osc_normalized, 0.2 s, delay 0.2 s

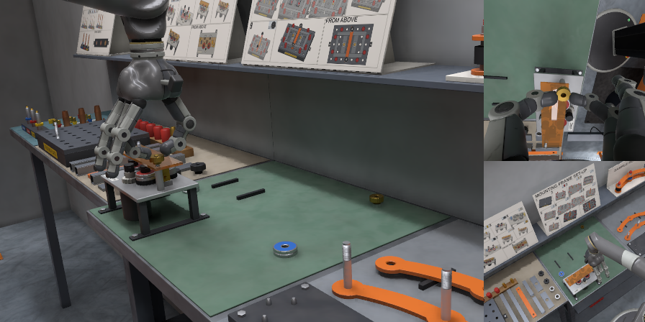R 515 -37 146, -5 2 -100, -95 32 6, 18, tips 0 -23 158, 30 95 176, 0 18 160, -30 95 176. Base. Camera -132 -749 388, 76 60 -27, 60 -80 -9

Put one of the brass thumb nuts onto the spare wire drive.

[0.000, 0.000, 0.000, 0.000, -0.003, 0.052, 0.72, 0.000, -0.038, 0.012, 0.000, 0.000, 0.000, 0.000, 0.050, 0.019, 0.000, 0.000, 0.000, 0.000, 0.000, 0.000]
